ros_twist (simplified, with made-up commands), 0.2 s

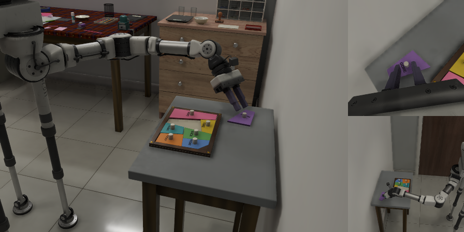R 901 230 802, 63 -36 -69, -50 -87 0, 28. Base. Camera 987 -734 1262, -28 83 -48, 94 34 3

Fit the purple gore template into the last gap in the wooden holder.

twist: {linear: {x: 0.041, y: -0.026, z: -0.047}, angular: {x: -0.01, y: 0.04, z: 0.05}}
gripper: {position: 0.028}
cmd_vel: {linear: {x: 0.000, y: 0.000}, angular: {z: 0.00}}
